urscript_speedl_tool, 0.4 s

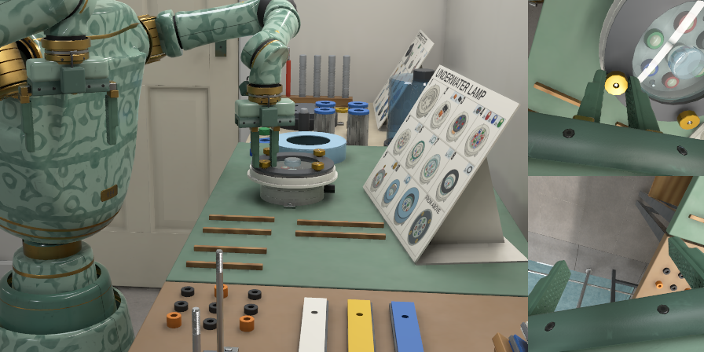R -288 282 1159, -1 100 0, 91 1 41, 110. L 3 411 1521, 0 100 -1, 98 0 21, 24. Base. Camera 1319, 0 28 96, 100 0 0

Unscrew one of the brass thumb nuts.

speedl(in_tool([0.000, 0.000, 0.000, 0.00, 0.00, 0.00]), a=5) # right
rq_move(0) # right
speedl(in_tool([-0.001, -0.001, 0.000, -0.01, 0.00, -2.23]), a=5) # left
rq_move(228) # left
set_base([0.000, 0.000, 0.000])
